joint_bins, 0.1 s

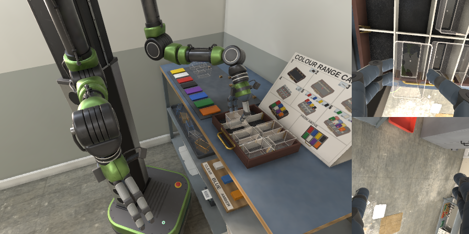R joints 47 -23 126 -2 -109 -13, 294 -427 173, 46 -31 -83, 69 -47 56, 126, tips 0 -75 146, 12 74 147, -12 74 147. L joints -12 -1 97 27 -66 134, 489 91 114, 0 1 -100, 60 -80 -1, 45, tips 0 31 145, 12 -31 147, -12 -31 146. Torso joints 816. Base. Camera 513 -628 643, -31 73 -60, 94 33 -9

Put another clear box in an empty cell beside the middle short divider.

128 128 128 128 128 128 255 128 128 128 128 128 128 128 128 128 128 128 123 128 133 126 62 128 128 128 128 128 128 128 128 128 128 128 128 128
